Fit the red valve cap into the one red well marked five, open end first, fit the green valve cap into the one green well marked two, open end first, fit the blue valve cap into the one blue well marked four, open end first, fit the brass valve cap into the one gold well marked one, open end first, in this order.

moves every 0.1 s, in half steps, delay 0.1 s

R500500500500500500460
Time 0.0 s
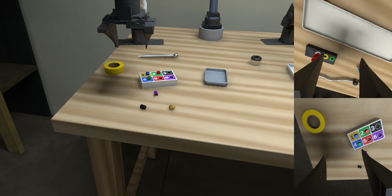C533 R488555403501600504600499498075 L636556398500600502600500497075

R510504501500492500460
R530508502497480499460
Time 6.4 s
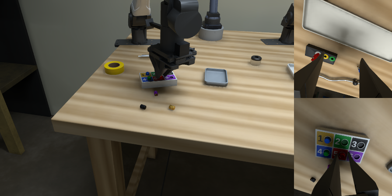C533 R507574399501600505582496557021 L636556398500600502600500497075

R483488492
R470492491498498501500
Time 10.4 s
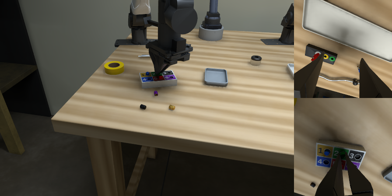C533 R506576405501600505581496559021 L636556398500600502600500497075

hold
hold
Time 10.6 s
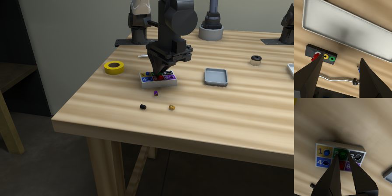C533 R506576405501600505581496559021 L636556398500600502600500497075

hold
R502486499498500501500
R501474497
R495472496497500499500
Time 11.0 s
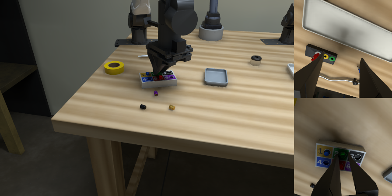C533 R506575405500600505581497559021 L636556398500600502600500497075

R489478495
R481486496
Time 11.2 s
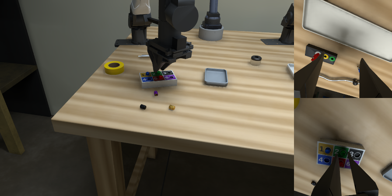C533 R505573405501600505581497559021 L636556398500600502600500497075

R469492494
R465498494
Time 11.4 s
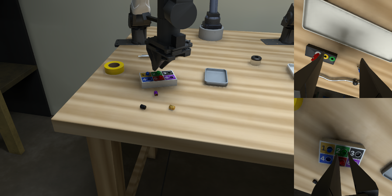C533 R503572405501600504581497559021 L636556398500600502600500497075

R467504498
R476512499502500499500
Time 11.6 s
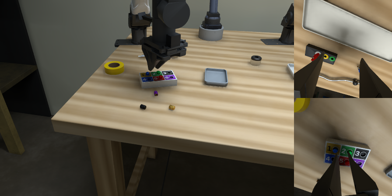C533 R500572404501600504581497559021 L636556398500600502600500497075

R483514499
R490516499
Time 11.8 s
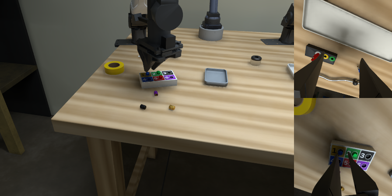C533 R498573404501600504581497559021 L636556398500600502600500497075

R494518502
hold
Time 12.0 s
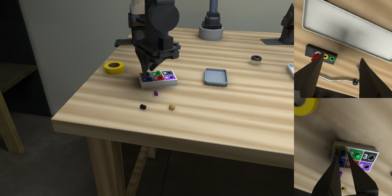C533 R497574404501600504581497559021 L636556398500600502600500497075

hold
hold
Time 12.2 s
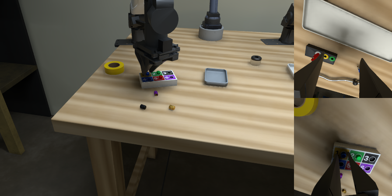C533 R497575404501600504581497559021 L636556398500600502600500497075

R503506501
R506508501
R504506499
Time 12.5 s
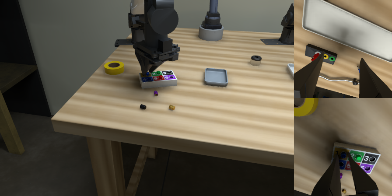C533 R498575404501600504581497559021 L636556398500600502600500497075

hold
hold
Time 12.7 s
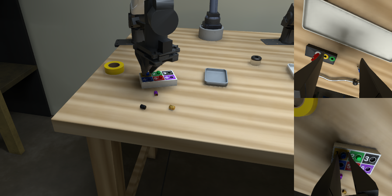C533 R498576404501600505581497559021 L636556398500600502600500497075

hold
R503504498500500500487
hold
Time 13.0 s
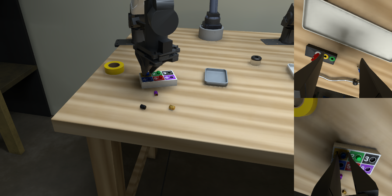C533 R498576404501600504581497559019 L636556398500600502600500497075

hold
hold
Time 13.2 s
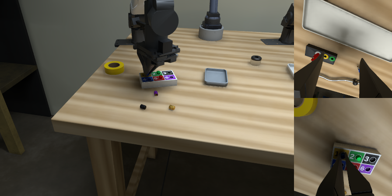C533 R498576404501600504581497559009 L636556398500600502600500497075

R503496498500500500497
R502482496500500500505
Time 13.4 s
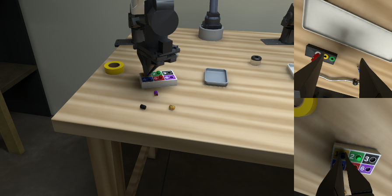C533 R498576404501600504581497559009 L636556398500600502600500497075

R502476496
R504478495
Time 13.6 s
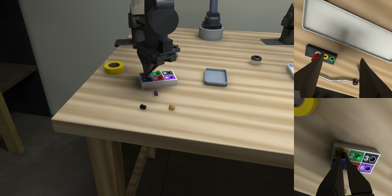C533 R497574404501600505581497559009 L636556398500600502600500497075

R506486491
R507492481
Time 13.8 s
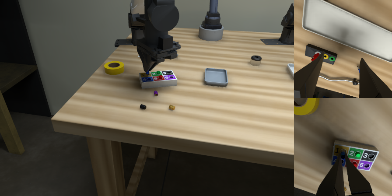C533 R498572403501600505581496559009 L636556398500600502600500497075

R507500474500500500500
R507506471
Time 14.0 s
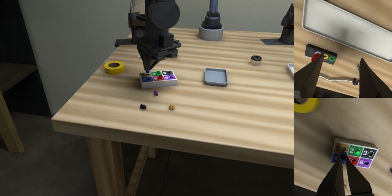C533 R498571401501600504581497559009 L636556398500600502600500497075

R506510477
R505512482
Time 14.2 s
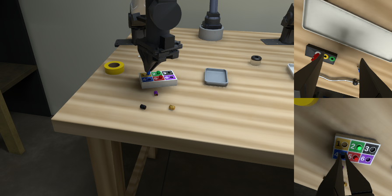C533 R499572399501600505581497559009 L636556398500600502600500497075

R504512488
hold
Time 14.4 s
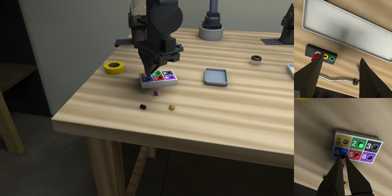C533 R499573397501600505581497559009 L636556398500600502600500497075

hold
hold
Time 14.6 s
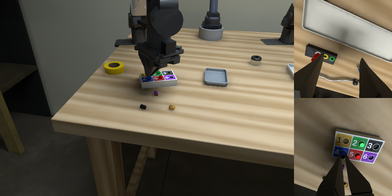C533 R499574397501600505581496559009 L636556398500600502600500497075

R503510501
R504520502
R503520505
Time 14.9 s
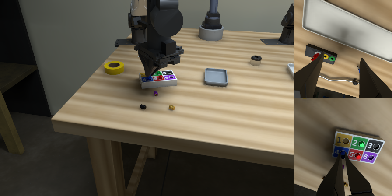C533 R499574397501600504581497559009 L636556398500600502600500497075

R501512504503500501500
hold
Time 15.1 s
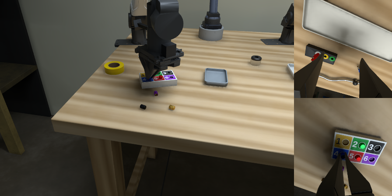C533 R499576397501600504581497559009 L636556398500600502600500497075

hold
R504506502502500499512
hold
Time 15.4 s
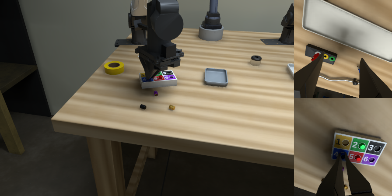C533 R499576397501600505581497559009 L636556398500600502600500497075

hold
hold
